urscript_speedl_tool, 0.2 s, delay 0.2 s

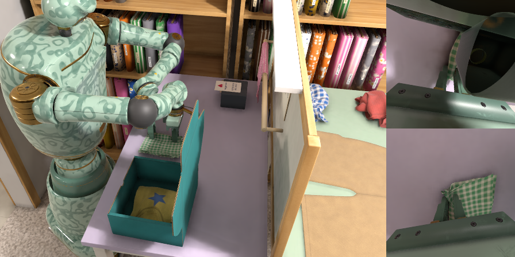R -69 929 993, -2 100 -9, -16 -9 -98, 14. L -162 929 1014, 5 99 -10, -16 -9 -98, 15. Base. Camera 944, 0 66 75, 100 0 0

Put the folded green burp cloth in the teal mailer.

speedl(in_tool([-0.003, 0.013, -0.004, -0.02, -0.02, 0.04]), a=5) # right
rq_move(247) # right
speedl(in_tool([0.001, 0.011, 0.003, -0.03, -0.02, 0.00]), a=5) # left
rq_move(238) # left
set_base([0.000, 0.000, 0.00])
